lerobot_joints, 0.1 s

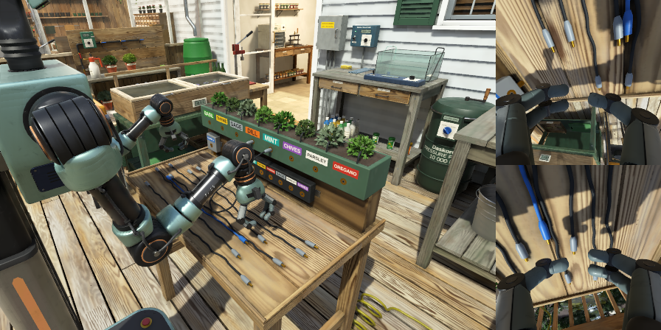R joints 9 -5 114 -18 -113 -4, 469 -268 66, 15 -21 -97, 99 -5 16, 24, tips 0 -21 129, 12 20 130, -12 20 130. L joints 14 14 112 4 -113 -17, 501 332 96, 22 17 -96, -94 31 -16, 24, tips 0 21 130, 12 -20 130, -12 -20 130. Torso joints 708. Base. Camera 13 -790 629, 55 69 -47, 77 -63 -3
{"right_j1.pos": 9.2, "right_j2.pos": -4.5, "right_j3.pos": 113.8, "right_j4.pos": -17.9, "right_j5.pos": -113.1, "right_j6.pos": -4.3, "right_grip.pos": 19, "right_thumb_x.pos": 0.0, "right_thumb_y.pos": -21.3, "right_thumb_z.pos": 129.3, "right_index_x.pos": 11.5, "right_index_y.pos": 20.3, "right_index_z.pos": 130.2, "right_middle_x.pos": -11.5, "right_middle_y.pos": 20.2, "right_middle_z.pos": 130.3, "left_j1.pos": 14.0, "left_j2.pos": 13.8, "left_j3.pos": 112.3, "left_j4.pos": 4.4, "left_j5.pos": -113.0, "left_j6.pos": -16.9, "left_grip.pos": 19, "left_thumb_x.pos": 0.0, "left_thumb_y.pos": 21.4, "left_thumb_z.pos": 129.8, "left_index_x.pos": 11.5, "left_index_y.pos": -20.1, "left_index_z.pos": 130.4, "left_middle_x.pos": -11.5, "left_middle_y.pos": -20.1, "left_middle_z.pos": 130.3, "t1.pos": 708.0, "forward.pos": 0.0, "left.pos": 0.0, "turn_left.pos": 0.0}

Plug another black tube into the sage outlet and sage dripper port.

{"right_j1.pos": 9.3, "right_j2.pos": -3.5, "right_j3.pos": 111.8, "right_j4.pos": -17.1, "right_j5.pos": -112.9, "right_j6.pos": -3.0, "right_grip.pos": 19, "right_thumb_x.pos": 0.0, "right_thumb_y.pos": -22.1, "right_thumb_z.pos": 128.9, "right_index_x.pos": 11.5, "right_index_y.pos": 20.1, "right_index_z.pos": 130.2, "right_middle_x.pos": -11.5, "right_middle_y.pos": 20.1, "right_middle_z.pos": 130.3, "left_j1.pos": 12.0, "left_j2.pos": 18.3, "left_j3.pos": 110.8, "left_j4.pos": 8.2, "left_j5.pos": -113.2, "left_j6.pos": -6.0, "left_grip.pos": 19, "left_thumb_x.pos": 0.0, "left_thumb_y.pos": 21.3, "left_thumb_z.pos": 129.8, "left_index_x.pos": 11.5, "left_index_y.pos": -20.6, "left_index_z.pos": 130.2, "left_middle_x.pos": -11.5, "left_middle_y.pos": -20.0, "left_middle_z.pos": 130.4, "t1.pos": 708.1, "forward.pos": 0.1, "left.pos": 0.0, "turn_left.pos": 0.0}
